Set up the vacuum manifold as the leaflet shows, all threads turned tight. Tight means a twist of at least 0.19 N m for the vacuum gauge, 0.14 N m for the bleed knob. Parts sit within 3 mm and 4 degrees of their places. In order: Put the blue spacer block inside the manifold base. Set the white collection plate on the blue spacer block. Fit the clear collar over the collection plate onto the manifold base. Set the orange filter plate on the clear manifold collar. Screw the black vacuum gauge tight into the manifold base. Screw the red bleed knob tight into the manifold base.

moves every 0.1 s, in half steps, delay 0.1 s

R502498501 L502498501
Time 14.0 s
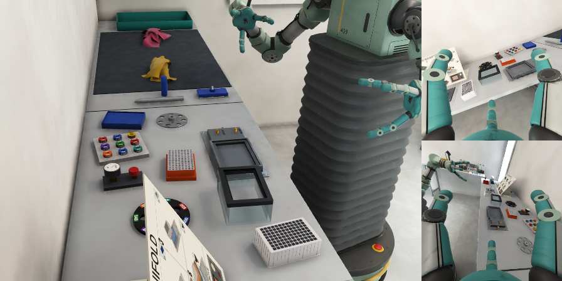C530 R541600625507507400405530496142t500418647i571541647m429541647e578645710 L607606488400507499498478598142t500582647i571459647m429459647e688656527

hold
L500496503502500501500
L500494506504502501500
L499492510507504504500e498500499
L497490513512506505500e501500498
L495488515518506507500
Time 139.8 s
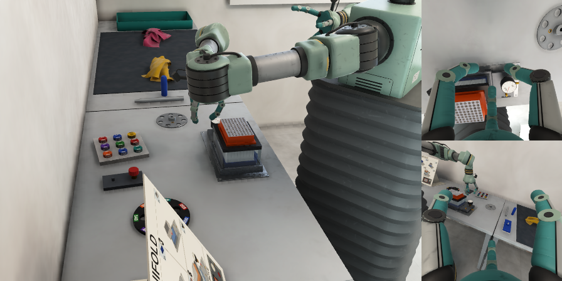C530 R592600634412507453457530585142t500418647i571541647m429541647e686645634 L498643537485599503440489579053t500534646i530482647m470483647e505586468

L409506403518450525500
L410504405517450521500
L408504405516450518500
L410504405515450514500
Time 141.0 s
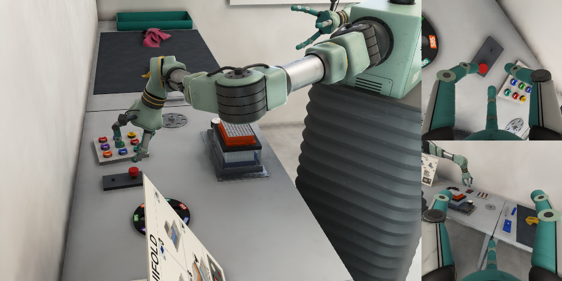C530 R592600634412507453457530585142t500418647i571541647m429541647e686645634 L454647493460591500409460508053t500535646i530482647m470483647e521582438

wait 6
L504496501
L503496503
hold
hold
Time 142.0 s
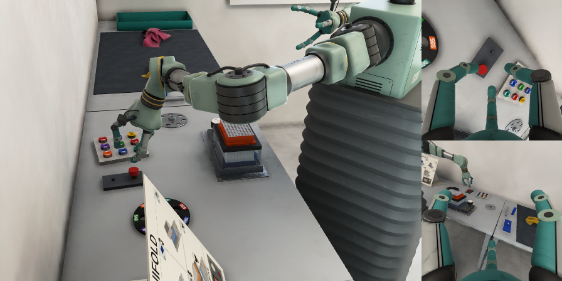C530 R592600634412507453457530585142t500418647i571541647m429541647e686645634 L454647493459591499409459508053t500535646i530482647m470483647e521582438

hold
L502498499500500492500t500496501i496503500m504502500
L502500499500500484500
L500502498501498473500t500498500i499501500m501500500
L500504500502498469500t500494498i493504498m508504498
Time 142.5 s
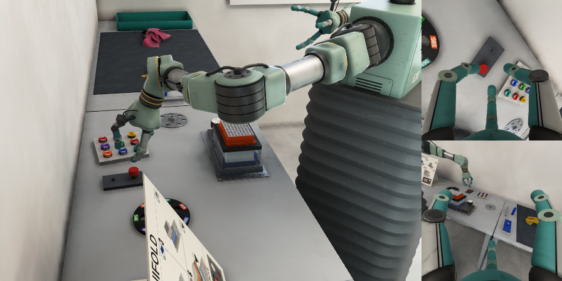C530 R592600634412507453457530585142t500418647i571541647m429541647e686645634 L454647493463593499407463508048t500532647i527484647m472484647e520583439

L500506500501498463500t500498500i499501500m501501500
L500508500502500461500
L502516500502500461500i502499501
L502526500500500467500
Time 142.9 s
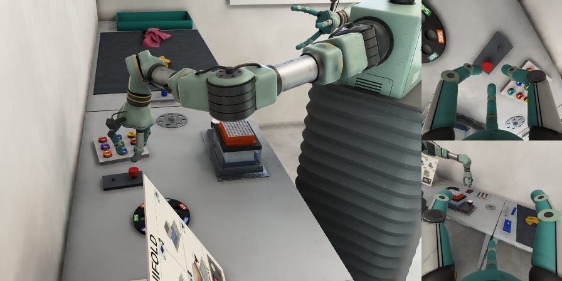C530 R592600634412507453457530585142t500418647i571541647m429541647e686645634 L454649492484599500402484507041t500529647i525486646m475486647e516585445

L502540500500500477500
L502550500
L504550499
L505540497
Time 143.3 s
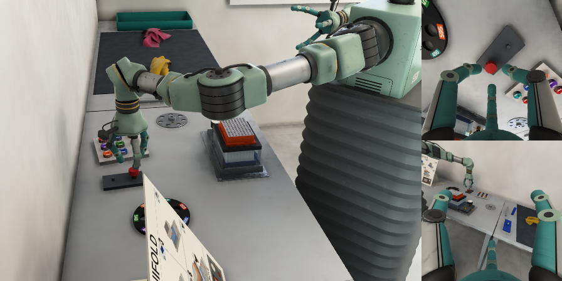C530 R592600634412507453457530585142t500418647i571541647m429541647e686645634 L454655493500600500400500507043t500529647i525486647m474486647e512588453

L504528499
L502520500
L501510502
hold
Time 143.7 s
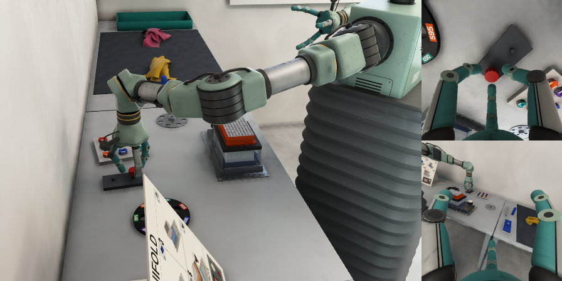C530 R592599633412507453457530585142t500418647i571541647m429541647e686645634 L455662492500600500400500507043t500529647i525486647m474486647e512591453

L502498499
hold
hold
hold
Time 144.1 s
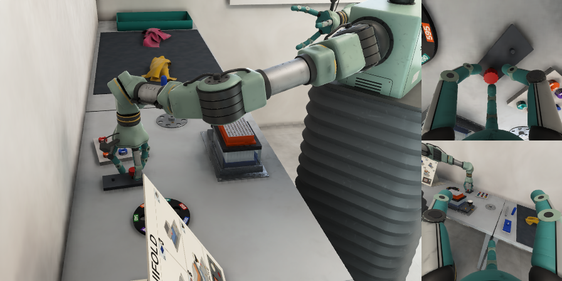C530 R592600634412507453457530585142t500418647i571541647m429541647e686645634 L454663492500600500400500507043t500529647i525486647m474486647e512591454

Lt500495500i496502500m504502500
Lt500487500i489506500m511506500
Lt500487500i489506500m511506500
Lt500493499m509505499
Lt500495497i494504496m506503496
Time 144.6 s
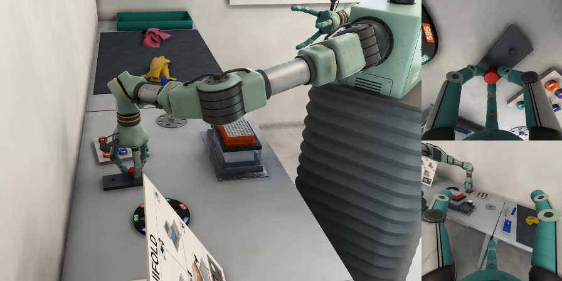C530 R592600634412507453457530585142t500418647i571541647m429541647e686645634 L454663492500600500400500507025t500519647i518489647m482490647e512591454

Lt500490494i487508492m513507492
Lt500485492i480511487m519511488
Li481510489
Lm518510490
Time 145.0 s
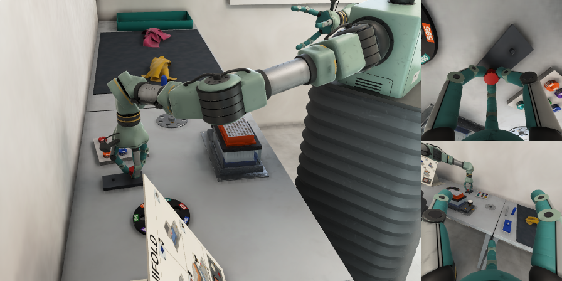C530 R592600634412507453457530585142t500418647i571541647m429541647e686645634 L454663492500600500400500507022t500518646i517490646m483490646e512591454

hold
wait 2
L504470501
L505442503
L516408512501504504500
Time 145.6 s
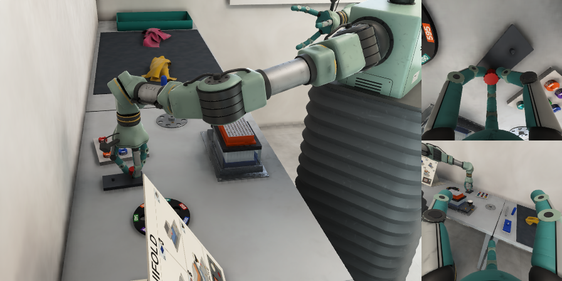C530 R592600634412507453457530585142t500418647i571541647m429541647e686645634 L454662492500600500400500507022t500518646i517490646m483490646e512591453

L531396524500508508500e508456475
L557404543500518515500
L579426561501524519500
L597456574502530525500
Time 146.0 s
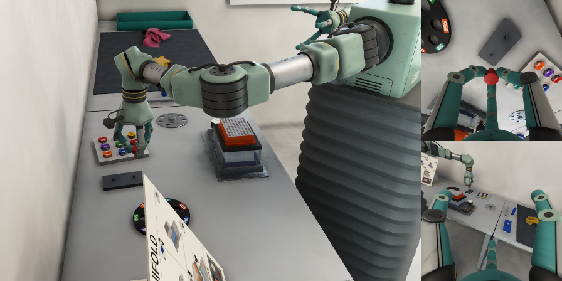C530 R592599634412507453457530585142t500418647i571541647m429541647e686645634 L459646496495600500401495511022t500518646i517490646m483490646e514584449

L602474579502532525500
L605486582502534525500
L605490584501536521500
L606492587500536515500
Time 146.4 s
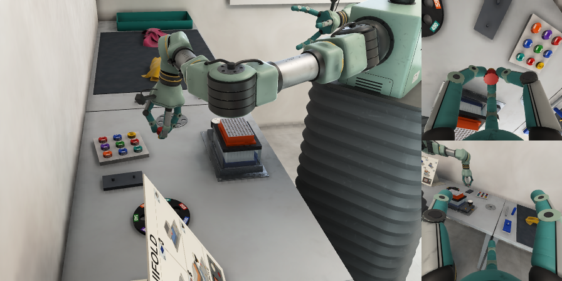C530 R592600634412507453457530585142t500418647i571541647m429541647e686645634 L475640510480598503407480530022t500518646i517490646m483490646e517582444

L605490584498534508500
L603488584497534503500
L601488583495534497500
L601490583492534490500
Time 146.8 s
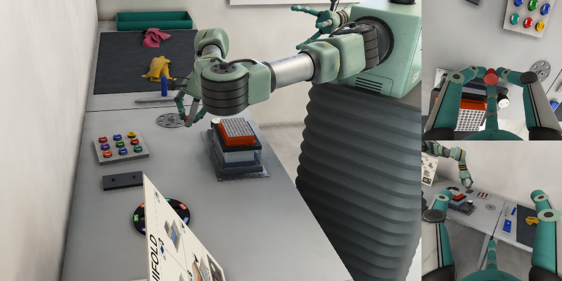C530 R592600634412507453457530585142t500418647i571541647m429541647e686645634 L494639525474596508417473549022t500518646i517490646m483490646e513584451

L601490583490534483500
L601490583489534479500
L600490585487534476500
L599494583487534476500
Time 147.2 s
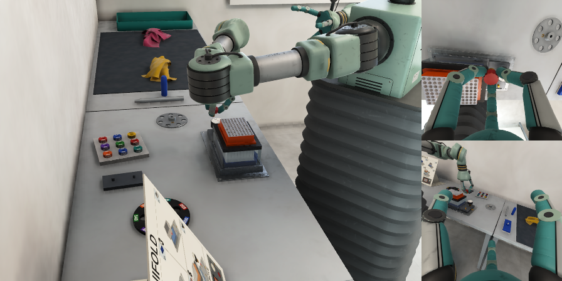C530 R592600634412507453457530585142t500418647i571541647m429541647e686645634 L512637541483598507428483567022t500518646i517490646m483490646e505585468

L593506579487532476500
L570540557490524481500
L541574533495514488500
L516582508
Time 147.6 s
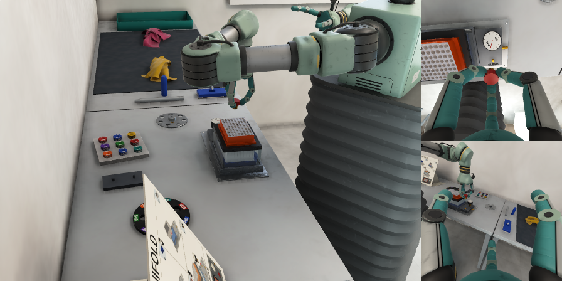C530 R592600634412507453457530585142t500418647i571541647m429541647e686645634 L528639555498600501441498581022t500518646i517490646m483490646e501585490

L504564499
L501534496
hold
hold
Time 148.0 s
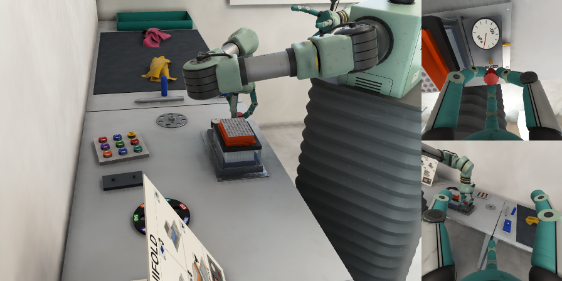C530 R592600634412507453457530585142t500418647i571541647m429541647e686645634 L530652556500600500443500582022t500518646i517490646m483490646e503595491

hold
hold
L500498498
hold
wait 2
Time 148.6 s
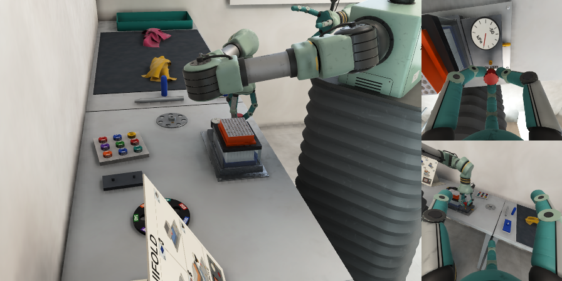C530 R592600634412507453457530585142t500418647i571541647m429541647e686645634 L530652556500600500443500582022t500518646i517490646m483490646e503595491

hold
hold
L501498496
hold
hold
L500498498
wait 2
L500500498
L499502498
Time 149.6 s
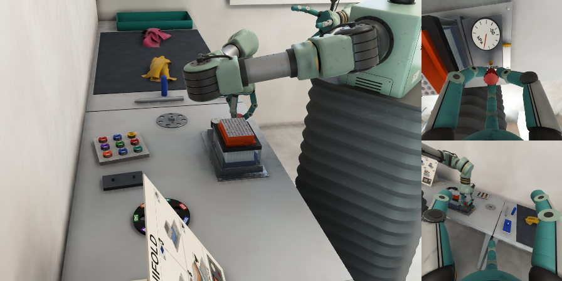C530 R592600634412507453457530585142t500418647i571541647m429541647e686645634 L530652556500600500443500582022t500518646i517490646m483490646e503595491

L497506497498500501500t500487494i481510489m517511490
L497506497
L497508497
L497506497500502502500
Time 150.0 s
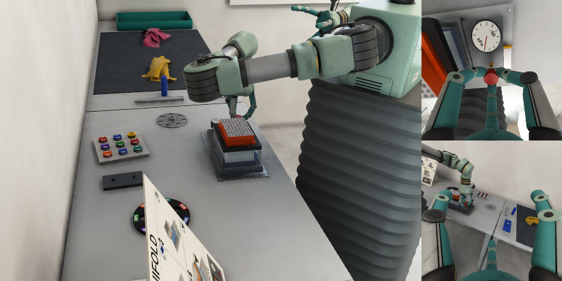C530 R592600634412507453457530585142t500418647i571541647m429541647e686645634 L530653556500600499443500582022t500518646i517490646m483491646e503596491

L497508497
L496506499
L496508499500500502500
L498506500
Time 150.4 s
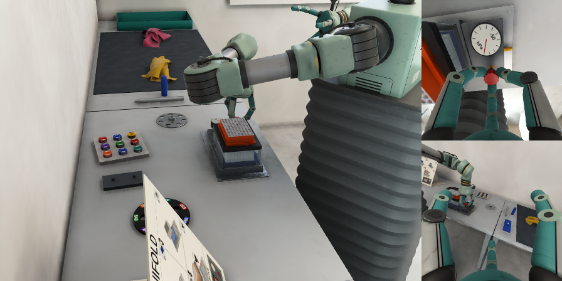C530 R592600634412507453457530585142t500418647i571541647m429541647e686645634 L529655556499600499444500583022t500518646i517490646m483491646e503597491

L500506498
L502504499
L502504499
L500504498
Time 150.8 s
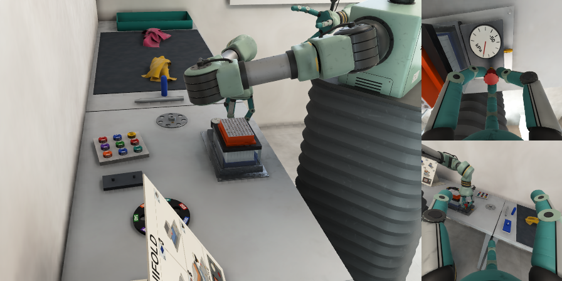C530 R592600634412507453457530585142t500418647i571541647m429541647e686645634 L528656556498600499444500583022t500518646i517490646m483491646e504598491

L501504496
L500506498
L500506498
L500506498
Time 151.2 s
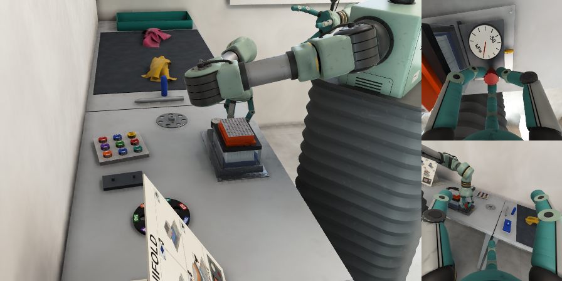C530 R592600634412507453457530585142t500418647i571541647m429541647e686645634 L528658556498600499444500583022t500518646i517490646m483491646e504599491

hold
Lm518509490
hold
hold
L500500498500510500500
